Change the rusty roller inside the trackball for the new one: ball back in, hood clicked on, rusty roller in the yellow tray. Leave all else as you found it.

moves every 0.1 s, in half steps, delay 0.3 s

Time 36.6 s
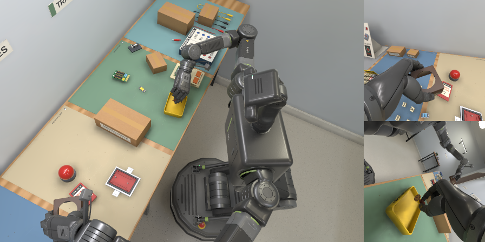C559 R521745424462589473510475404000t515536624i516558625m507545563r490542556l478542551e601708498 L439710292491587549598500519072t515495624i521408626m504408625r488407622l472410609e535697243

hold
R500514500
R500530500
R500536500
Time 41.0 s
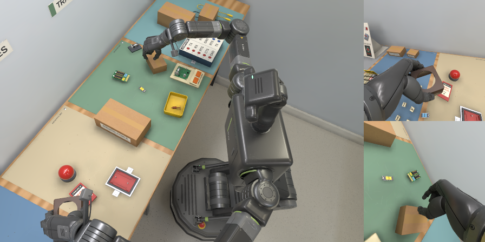C559 R487736482495598520400495500012t515527625i515566626m506543574r490540566l479539560e586703499 L439710292491587549598500519072t515495624i522408626m504408625r488407622l473410609e535697243

R453502572524562506500 Lr500508500l499500500
R455506573523562509500e419498485
R455512573525560510500e416500479
R456518572526558512500
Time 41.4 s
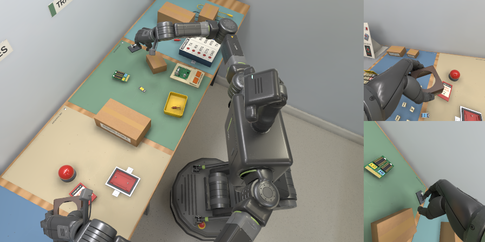C559 R478736496503595531408490538012t515527625i515566626m506543574r490540566l479539560e575703498 L439710292491587549598500519072t515495624i522408626m504408625r488407622l473410609e535697243

R463534558525548510500
R476542539519532507500
R489538520511516504500
R497518508
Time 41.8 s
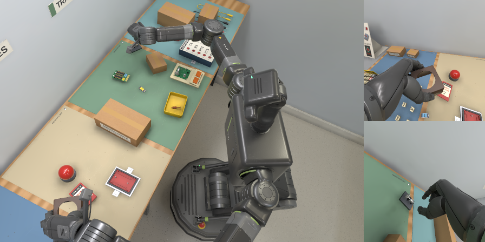C559 R468740513513589544435474572012t515527625i515566626m506543574r490540566l479539560e555705493 L439710292491587549598500519072t515495624i521408626m504408625r488407622l472411609e535697242

R501502502 Lr500509500l501498499
hold
hold
hold
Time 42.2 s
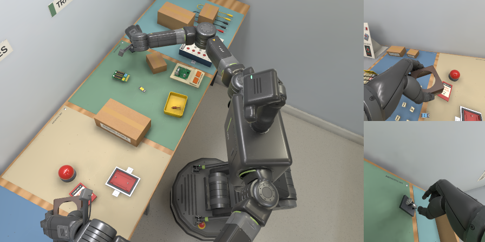C559 R466745516515587547441469575012t515527625i515566626m506543574r490540566l479539560e552707492 L439710292491587549598500519072t515495624i521408626m504408625r488407622l472411609e535697242

hold
R504512502500502500500
R507524505
R504532505
R503530503
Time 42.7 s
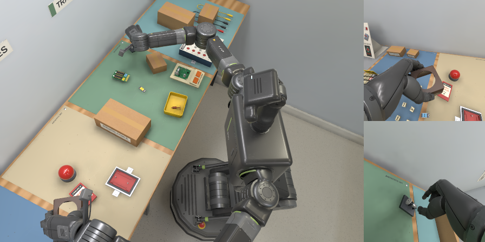C559 R467746517515587547441469575012t515527625i515566626m506543574r490540566l479539560e552707492 L439710292491587549598500519072t515495624i522408626m504408625r488407622l473411609e535697242

R502524499
R503516497
hold
R503504500
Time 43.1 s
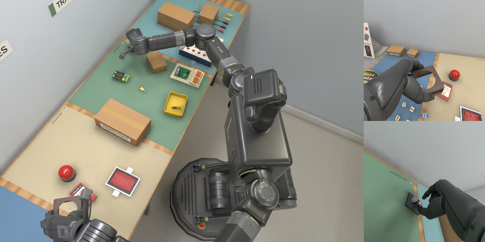C559 R467753517515587547442469575012t515527625i515566626m506543574r490540566l479539560e552709492 L439710292491587549598500519072t515495624i522408626m504408625r488407622l473411609e535697242

Rt501502500i500496500
Rt501504500i500494500
Ri501494500
Rt502504501i501493500
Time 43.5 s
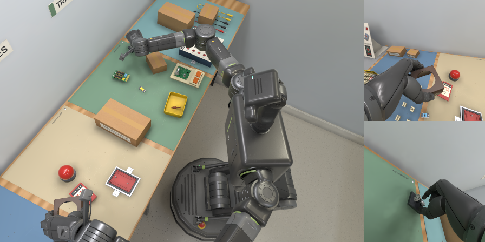C559 R467753517515587547442469575010t514529624i515565626m506543574r490540566l479539560e552709492 L439710291491587549598500519072t515495624i522408626m504408625r488407622l473411609e535697242

Rt502503501i501494500
Rt502504500
Rt502503499i501495498
Rt502507497i501491496m500500498r500500498l500501498
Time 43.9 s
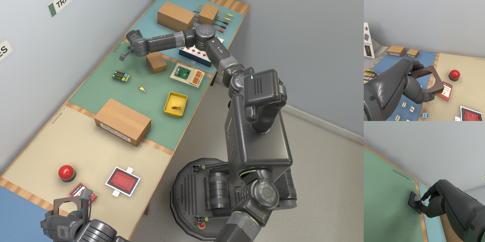C559 R467754517515587547442469575002t514534625i516559626m506543574r490540566l479539560e552709492 L439710292491587549598500519072t515495624i522408626m504408625r488407622l473411609e535697242

Rt502511496i502487495m500500497r500500497l501500497
Rm500500497l501501497
Rt502510497m500500497r500500497l501501497 Lt504441481r501509500
Rm500500497r500500497
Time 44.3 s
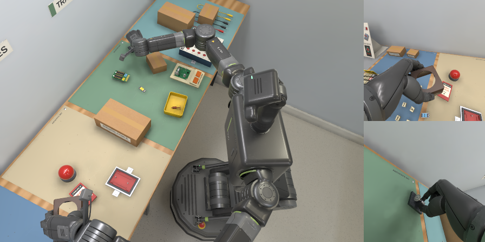C559 R467754517515587547442469575000t514535624i516557626m506544573r490540564l479539558e552709492 L439710292491587549598500519072t515495624i522408626m504408625r488407622l473411609e535697242

Rm500500497l500500498
Rm500500497r500500497l500500498
hold
Rm500500497r500501497l500501498
R502486499
R502466499m500500497r500501498l500501498
R506446498500496500500t502508498i502490497m500500497
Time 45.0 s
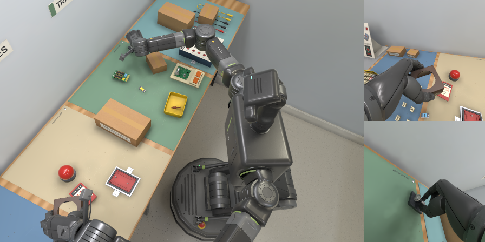C559 R467754517515587547442469575000t514535624i516557626m506544567r490540559l479540553e552709492 L439710292491587549598500519072t516495624i522408626m504408625r488407622l473411609e535697242

R515434493497490497500t501505499i501494498m500501498r499501499
R529436485492478491500t501504499i500495498m500501500r499501500l500500501
R546444477486464483500m500500502r500501501
R560460469482452479500r500500502l501499502
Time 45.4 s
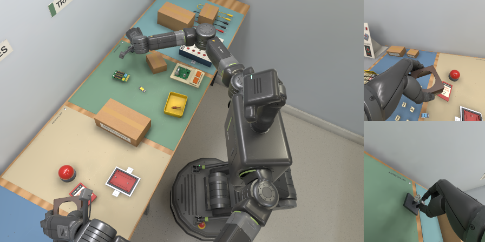C559 R467747517515587547440470574001t514535624i517557626m506544564r490541557l478541551e554707493 L439710292491587549598500519072t516495624i522408626m504408625r488407622l473411609e535697242

R566474467480444477500t501507498i501494498
R571484466480440477500t501508498i501493498
R569490464479440479500t501509497i501492497m500500499r500501499l500501499
R569494464479440479500t501510497i501491497m500501498r500501498
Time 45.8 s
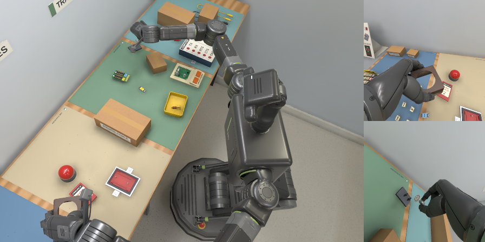C559 R477737512513590543419485557002t514534624i516557625m506544565r490542558l479541553e570704498 L439710292491587549598500519072t516495624i522408626m504408625r488407622l473411609e535697242

R569496464479438479500t502511497i502489497l500501498
R569498464479438481500i502489496r500501498
R569498464480438483500m500500499e561508498
R571498466481438484500e553512494
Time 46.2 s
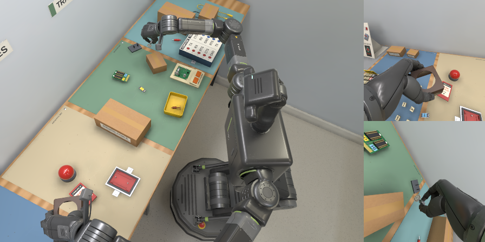C559 R489736505511593536403502524001t514535624i516557625m506544564r490542558l478541552e583703499 L439710292491587549598500519072t516495624i522408626m504408625r488407622l473410609e535697242

R571498463481436484500
R572498464481436484500
R569498464481436487500
R569500464482436489500
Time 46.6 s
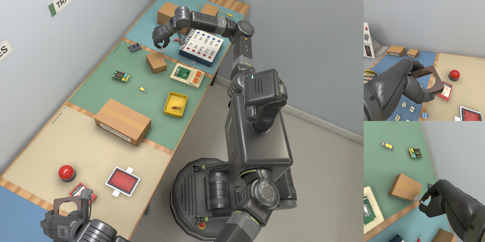C559 R505736497508596527405516473002t514534624i516556625m507545563r490543556l478542551e599705498 L439710292491587549598500519072t516495624i522408626m504408625r488407622l473410609e535697243

R569504464482436489500e525510495
R568514465484436490500e522512495
R568528465485436492500e523508493
R557542472488448492500e519506494
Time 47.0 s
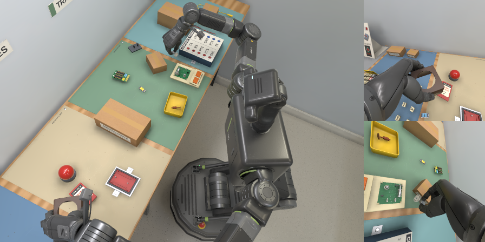C559 R519736490505598519429517432002t514534624i516556625m507545563r490543556l478542551e606706497 L439710292491587549598500519072t516495624i522408626m504408625r488407622l473410609e535697243

R538550480490466495500
R519542492495482497500t501510497i501492498
R507522496t501506498i501495499
Rt501505498i501496499m500500502r500499501l500499501 Lt505441481i498536496r500509500
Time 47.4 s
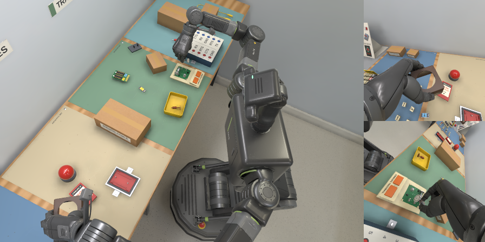C559 R532743483504599512462513408002t514534624i516556625m507545563r490543556l478542551e610708495 L439710292491587549598500519072t516495624i522408626m504408625r488407622l473410609e535696243

Rm500499503r500499502l500499502
hold
R502498499i500495498r500500502
R500506500503504500500
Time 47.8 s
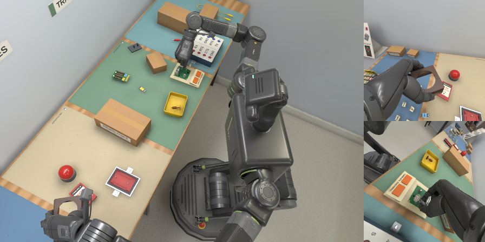C559 R533747482504599511467512406002t514535624i517558626m507545564r490543557l478541552e611708495 L439710292491587549598500519072t516495624i521408626m504408625r488408622l473410609e535696243

R499512498505506503500
R499514498504506502500
R500512497
R499508498
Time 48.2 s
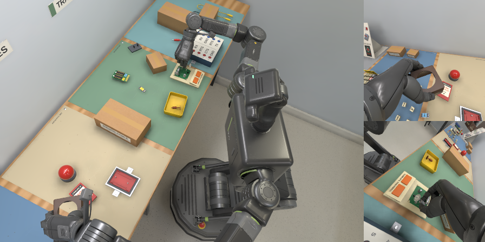C559 R533748482504599512465513407001t514535624i516558626m507544566r490542559l478541553e612708495 L439710292491587549598500519072t517495624i520408626m504408625r487408622l473410609e535696243

R498506501501500502500 Lt502442481i500536496l501499500
R496502501504500505500
R496500501505500509500
R499498498507500520500
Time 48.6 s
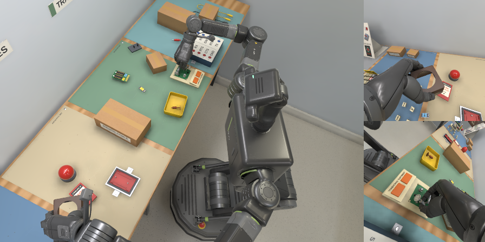C559 R533751482504599513463514408001t514535624i516558626m507544566r490542559l478541553e612708495 L439710292491587549598500519072t517495624i520408626m504408625r487408622l473410609e535696243

R504502499510500531500
R509504498513500536500
R507506496514500535500e564528467
R507506496513500534500t499506499i501494499m500500501e557530465
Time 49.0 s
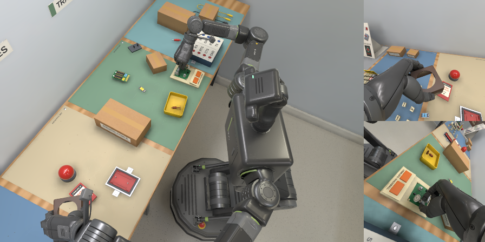C559 R532751483494598517462514409002t515534624i516557625m507544566r490542559l478541553e618709493 L439710292491587549598500519072t516495624i520408626m504408625r487408622l473409609e535696243

R505506496511500528500t500504499i501495499l501500501e546528468 Lt502442481l500501500
R503504497506500516500
R500502500502500506500t500504499r500499500
Ll501502501
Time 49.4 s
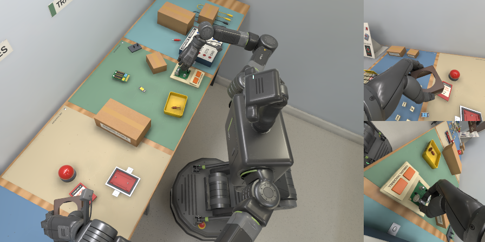C559 R532752482471592526459513410001t514535624i516558626m507544566r490542559l478541553e630715486 L439710292491587549598500519072t516495624i520408626m504408625r487408622l473409609e535696243

hold
Rt500505499i501494498
Rt500503499i500497499 Lt501442481l501500500
Rt500499500i499500500
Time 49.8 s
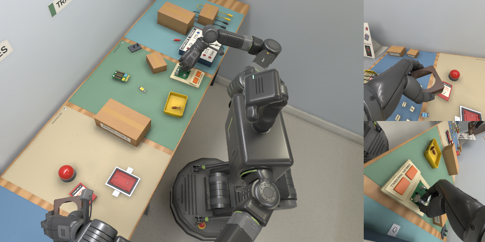C559 R532753482466590528458512410001t514535624i516557626m507544567r490541559l479541554e631715485 L439710292491587549598500519072t516495624i520408626m504408625r487408622l472410609e535697243

Ri500501500
Rt500498500i500502500
Rt500498500i500502500
Rt500497500i500503500
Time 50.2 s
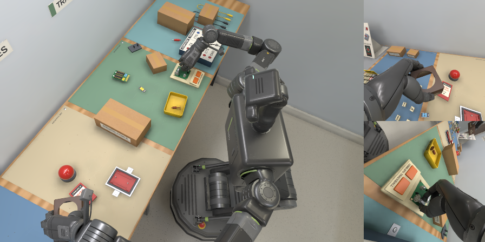C559 R532753482466590528458512410003t514534624i516558626m507544567r490541559l479541554e631715485 L439710292491587549598500519072t515495624i520408626m504408625r487408621l473410609e535697243

Rt500495500i499506499m500500502r500500502l500500502
Rt501497500r500499505
Rm500500502l500500503
Rm500500502r500499504
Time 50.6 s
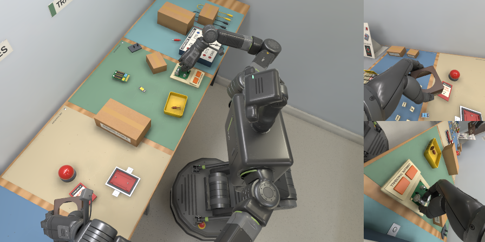C559 R532753483466590528458512410007t514531624i516561626m507544567r490541559l479541554e631715485 L439710292491587549598500519072t514495624i521408626m504408625r487407621l473409609e535697243

R500484500m500500502 Lt504441482m501520498l499500500
R500458500m500500502r500500502l500499501
R498436494m500500502
R491424487m500500502l500499501
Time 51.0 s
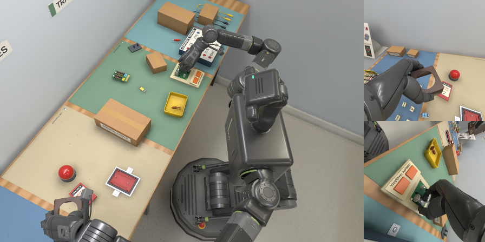C559 R532753483466590528458512410011t515529624i515566625m507544570r490540565l478541557e631715485 L439710292491587549598500519072t514495624i521408626m504408625r487407621l473409609e535697243

R481424474498500501500t500493500i500506500m499500502l500500501e463490521
R469428461t500487500i500512500m499500502e453494528
R456440446497498503500t500483500i500516500l501500501
R445450433496498501500t500482500i500518500m500500501l501499501
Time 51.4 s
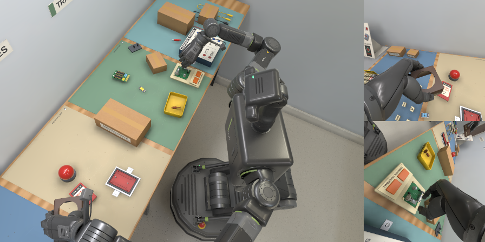C559 R531740481466590528458512410012t515529624i515566625m507544572r490540566l478540558e627713488 L439710292491587549598500519072t514495624i521408626m504408625r487407621l472411609e535697243

R440466425496498501500t500485500i500514500
R437476417495498504500
R433486413495498504500
R430492410495498504500
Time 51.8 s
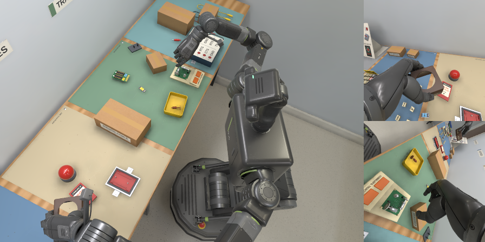C559 R522728469465590525459510409041t515509624i515585625m506544574r490540566l479539559e613709494 L439710292491587549598500519072t514495624i521408626m504408625r487407621l472411609e535697243

R429498408495498504500
R429498408495498504500
R429498408495498504500 Lt505441481l501499499
R429498408494498505500
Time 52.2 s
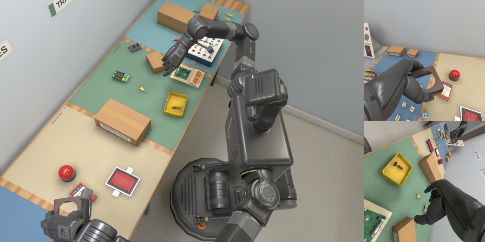C559 R507726451463590522460506409050t515502624i515591625m506544574r490540566l479539560e593704499 L439710292491587549598500519072t514495624i521408626m504408625r487407621l472410609e535697243

R429498408
R429498408495498504500e386482474
R430498407495498504500
R429496408494498505500
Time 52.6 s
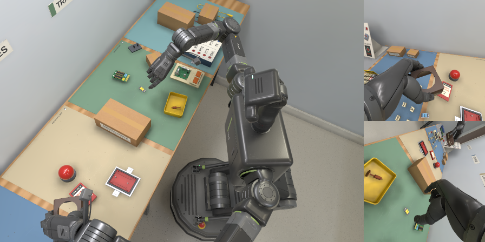C559 R492726432461590519461502408050t515502624i515591625m506544574r490540566l479539560e568701497 L439710292491587549598500519072t515495624i521408626m504408625r488408622l472411609e535697243

R430498410494498505500
R430498412495498504500
R430498410495498504500
R429498411494500505500e416492433
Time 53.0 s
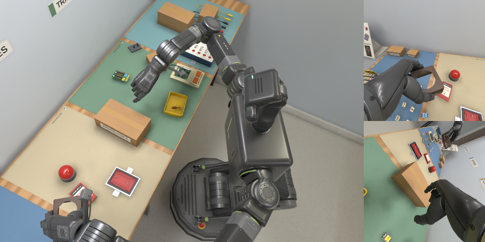C559 R477726413459590515462498407050t515502624i515591625m506544574r490540566l479539560e546698488 L439710292491587549598500519072t515495624i521408626m504408625r488408622l472411609e535696242

R429498411494500505500e422490427
R430496412495498504500
R430496412497498505500
R427498412495498507500
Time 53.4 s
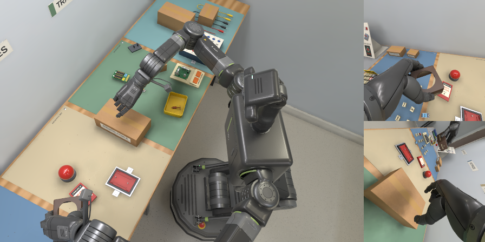C559 R462726393457590511463494407050t515502624i515591625m506544574r490540566l479539560e528697474 L439710291491587549598500519072t515495624i521408626m504408625r488408622l472411609e535697242

R427498412494498505500
R429498414495498504500
R429498414495498504500e456500403
R430500415495498507500e463500402
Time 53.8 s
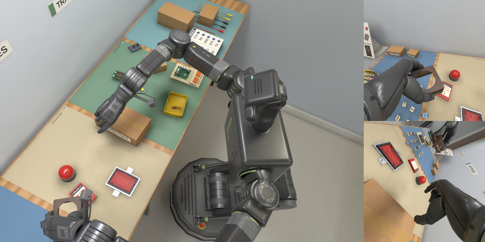C559 R447726374455589508464490407050t515502624i515591625m506544574r490540566l479539560e514697457 L439710291491587549598500519072t515495624i521408626m504408625r488408622l472411609e535697242

R430504418495500507500
R432512421495500504500
R437522427495498504500
R444534435497498505500
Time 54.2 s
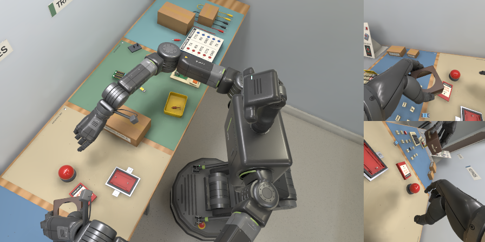C559 R432727355453588504466487407050t515502624i515591625m506544574r490540566l479539560e506697436 L439711291491587549598500519072t515495624i521408626m504408625r488408622l472411609e535697242

R454544450497500505500
R471552469
R484544490 Ll501497499
hold
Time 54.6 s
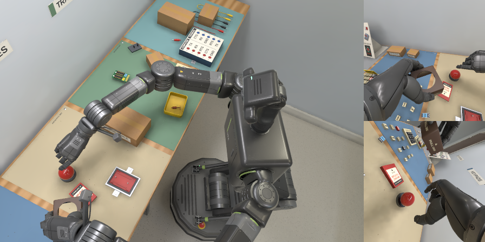C559 R420733339452588502467484407050t515502624i515591625m506544574r490540566l479539560e504703415 L439710291491587549598500519072t515495624i521408626m504408625r488408622l472411609e535697242

R501502504498500501500
hold
R503498503 Li500535496m500519497l500503501
R503502503
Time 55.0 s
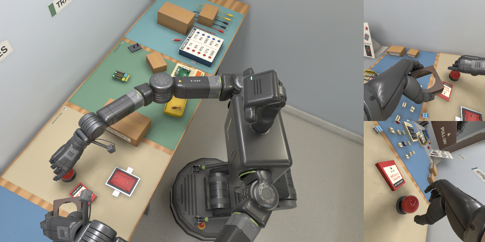C559 R417740336451587501467483407050t515502624i515591625m506544574r490540566l479539560e504706411 L439710291491587549598500519072t515495624i521408626m504408625r488408621l473409609e535697242

R503516503
R503532503
R503542503
R504542502
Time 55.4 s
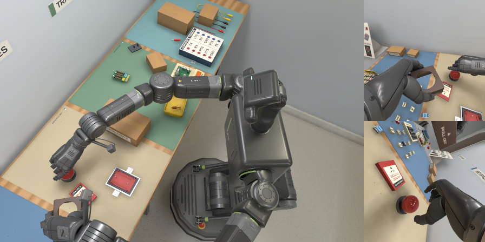C559 R417741336451587501467483407050t515502624i515591625m506544574r490540566l479539560e504707411 L439710291491587549598500519072t515495624i521408626m504408625r488408621l472410609e535697242

R504532502
R504522502e502506496
hold
R503502503m500500501
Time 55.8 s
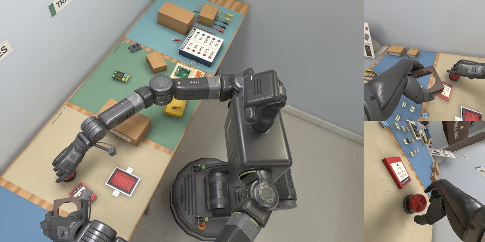C559 R417749336451587501467483407050t515502624i515591625m506544574r490540566l479539560e504712411 L439710291491587549598499519072t515495624i521408626m504408625r488408621l472410609e535697242

R503502503500500500500
Rt500504500i500496500
Rt500506500i500494500
Rt500506500i500494500
